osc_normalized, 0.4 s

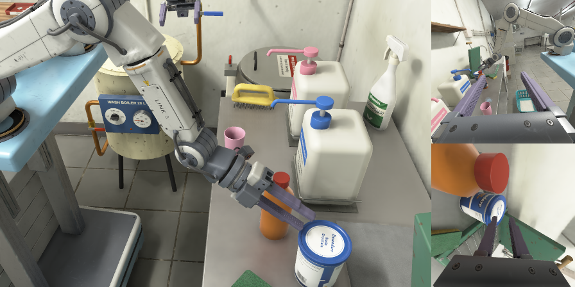R 923 -259 161, 87 -18 -47, 47 -1 88, 26. L 579 224 328, 17 -98 -7, -98 -17 -7, 80. Camera 834 -744 744, -12 75 -65, 99 16 0

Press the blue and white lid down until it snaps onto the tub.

[0.261, -0.049, 0.016, 0.084, 0.361, 0.115, 0.35, 0.000, 0.000, 0.000, 0.000, 0.000, 0.000, -1.00]
